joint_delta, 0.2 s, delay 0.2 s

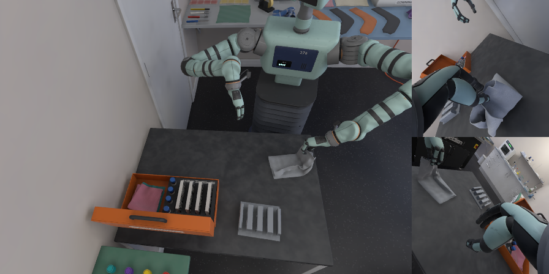R joints 51 65 -23 133 101 -104 72, 427 -183 220, 0 0 -100, 88 47 0, 36, tips 13 15 104, 18 63 105, 3 64 105. L joints 106 68 -123 112 2 13 78, 463 132 100, 6 -21 -98, -32 92 -22, 0, tips 12 -32 105, 16 -42 105, 2 -39 105. Torso joints 244. Base. Camera 1118 -35 1010, -54 -25 -80, -32 94 -8

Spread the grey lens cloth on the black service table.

R500500501500500500500501t500500500 L622341387450536481606500t503478491i500515493m502507496 B500500500
